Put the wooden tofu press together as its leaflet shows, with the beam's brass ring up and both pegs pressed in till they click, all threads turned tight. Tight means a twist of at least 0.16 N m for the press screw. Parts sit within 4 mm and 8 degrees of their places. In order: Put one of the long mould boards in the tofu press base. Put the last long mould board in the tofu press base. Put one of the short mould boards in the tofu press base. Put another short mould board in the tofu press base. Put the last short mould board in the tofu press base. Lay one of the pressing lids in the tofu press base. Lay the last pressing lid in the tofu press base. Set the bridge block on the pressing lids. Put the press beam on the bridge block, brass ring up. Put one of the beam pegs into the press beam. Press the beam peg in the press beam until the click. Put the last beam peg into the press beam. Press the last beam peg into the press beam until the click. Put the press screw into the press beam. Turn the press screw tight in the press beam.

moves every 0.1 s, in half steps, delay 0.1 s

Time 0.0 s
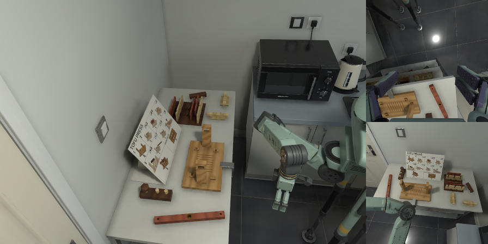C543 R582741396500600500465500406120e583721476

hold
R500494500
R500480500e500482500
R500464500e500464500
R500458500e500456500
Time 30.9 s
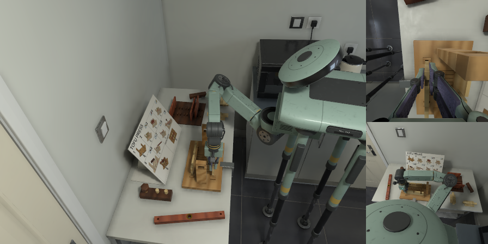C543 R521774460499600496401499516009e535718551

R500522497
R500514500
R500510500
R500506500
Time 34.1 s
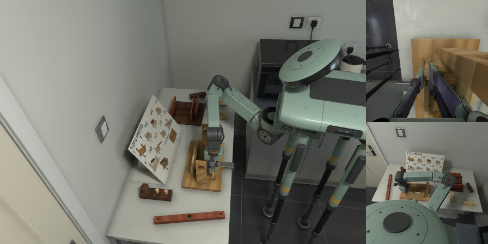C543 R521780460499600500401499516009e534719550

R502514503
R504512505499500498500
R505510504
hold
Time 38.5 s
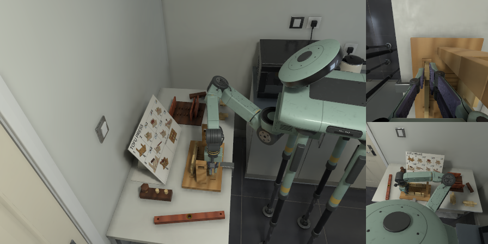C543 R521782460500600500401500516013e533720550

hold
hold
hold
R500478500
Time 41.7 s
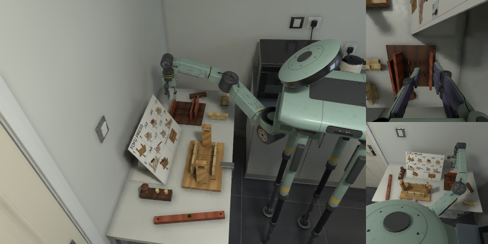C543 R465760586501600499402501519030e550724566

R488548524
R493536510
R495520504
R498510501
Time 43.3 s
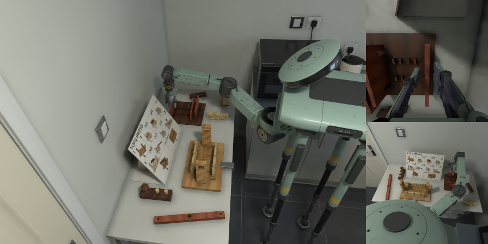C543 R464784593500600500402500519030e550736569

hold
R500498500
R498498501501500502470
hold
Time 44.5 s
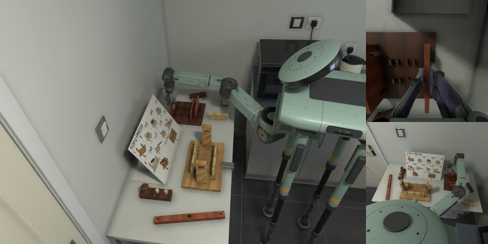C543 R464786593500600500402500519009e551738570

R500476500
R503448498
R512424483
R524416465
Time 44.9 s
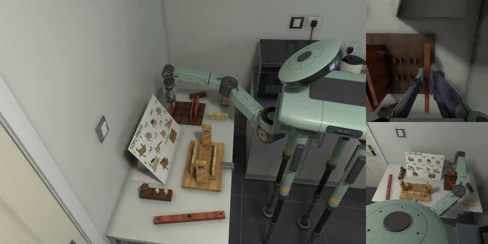C543 R465779592500600500402500519009e550735570

R535422444499506498500
R543432428499512498500
R544442415499524498500
R538452407497534500500
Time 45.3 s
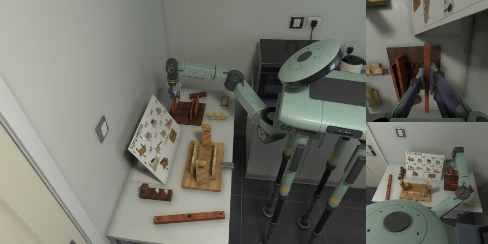C543 R473763579499600501403499526009e558727572

R529460401497536500500
R519464396499538498500
R505468394499538498500
R493472388497538500500
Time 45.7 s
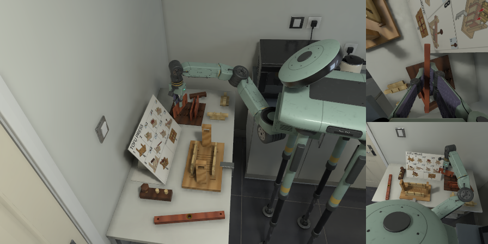C543 R478754557499600501414499551009e564720572

R485478389497538500500
R481480387497540500500
R483486388499540498500
R491492387500538500500
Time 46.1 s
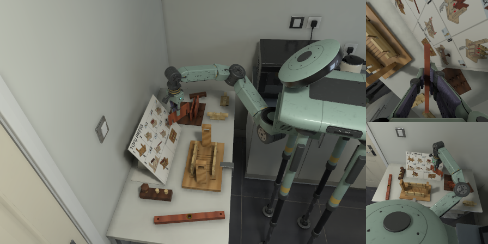C543 R475749533500600500433500574009e558713566

R499498388498538501500
R510502390498538501500e469492476
R525506389498538501500e468504481
R537512395499538498500e470512487
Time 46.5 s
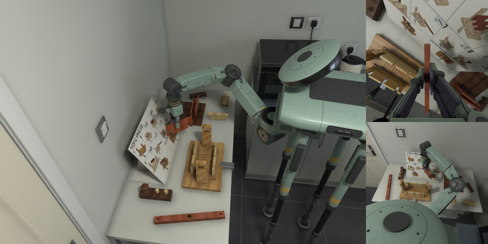C543 R477749509500600501456499590009e550709558

R547514400499538498500e473512488
R553516403499538498500e479502486
R556520408497536500500e476508485
R562522409497538500500e475508484
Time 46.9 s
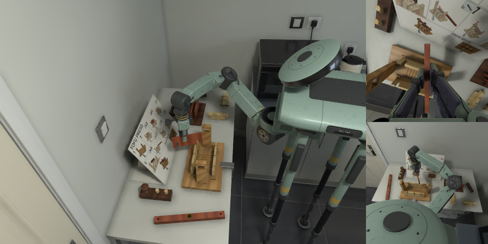C543 R487752487500600501483499599009e545710555

R561524417500536500500e467518482
R556522428500532500500e473508480
R545522447499526498500e482500483
R534518462499520498500e483508488
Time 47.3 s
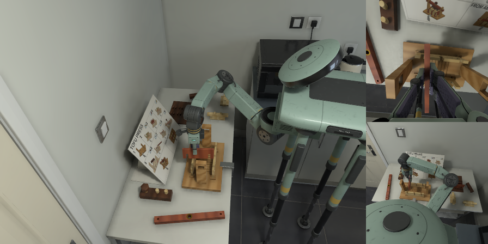C543 R500757470500600501508499600009e539712551

R520514477499512498500e481520494
R509510488e484522499
R502506496e493512500
Re498504501
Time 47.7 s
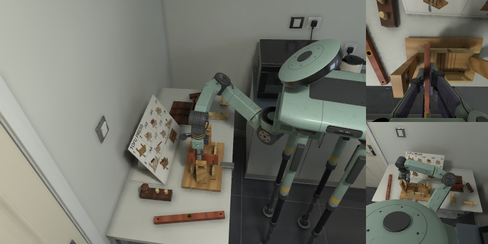C543 R504760466500600500516500599009e535715549

hold
hold
R500508500
R500518500
R500524500
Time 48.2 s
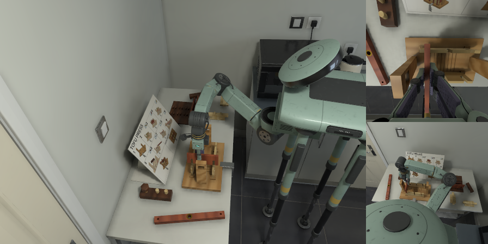C543 R504761466500600500516500599009e535715549

R498526501
R498530501
R500536500
R500542500
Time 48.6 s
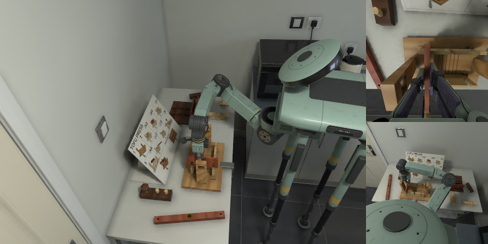C543 R504767466500600500516500599009e534718550

R500544500
R500544500
R500540500
R501534502
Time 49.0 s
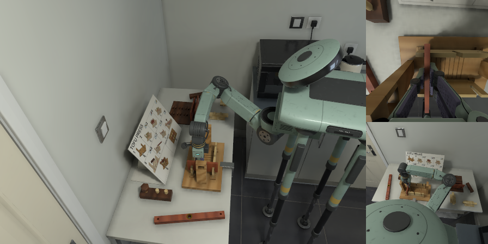C543 R504777466501600500516500599009e533721551

R501524502
R500514500
hold
hold
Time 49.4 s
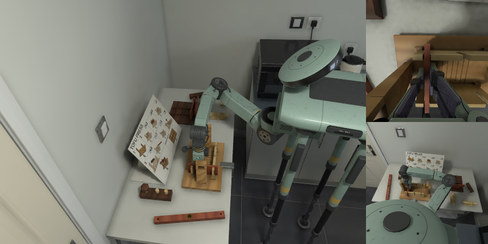C543 R504782466500600500516500599009e533724552

R500502500500500500516
hold
hold
hold
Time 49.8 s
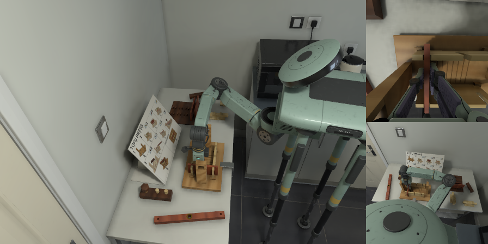C543 R504782466500600500516500599014e533724551

hold
hold
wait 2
R500478500
R501454502500500500505e504488499
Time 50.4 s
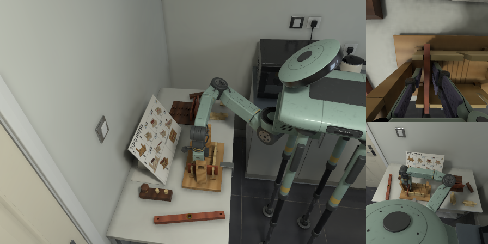C543 R504782466500600500516500599025e533724552

R498444514
R496442531
R490452560
R486464588500496500500
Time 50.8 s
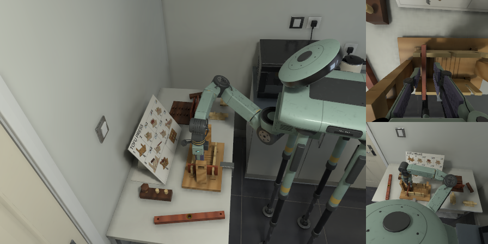C543 R503770471500600500515500599030e538720555

R485476601500478500500
R486482605502458499500e558520551
R487488602502446499500e559510543
R486490605500442500500e566500538
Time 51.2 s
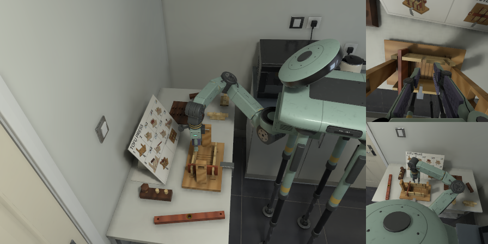C543 R500765490500600500499500600030e548723564

R486490605501442502500e562500533
R488488604503442500500e558498527
R489488603502442499500e558492521
R492486603500444500500e559482516
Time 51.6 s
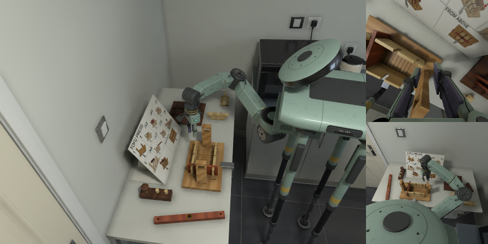C543 R497762513500600500457500590030e562724572

R493486608501442502500e552496516
R497490607501442502500e545500514
R499500603503442500500e541502512
R499506606503440500500e542496509
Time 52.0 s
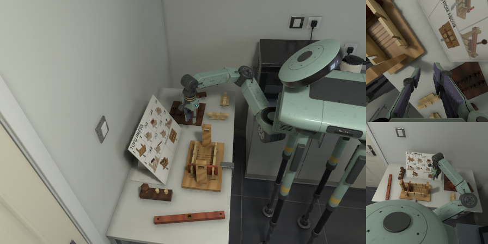C543 R496760536500600499424500564030e573723576

R499516603500442500500e535500506
R498522604500446500500
R498526594501464502500
R499528578503482500500e514506505
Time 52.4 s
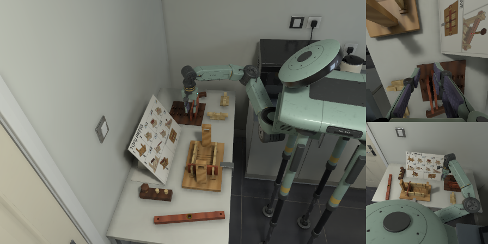C543 R495763559500600499404500527030e580724578

R499526558e514488499
R499522543e510494500
R498518524e506502501
R498512511
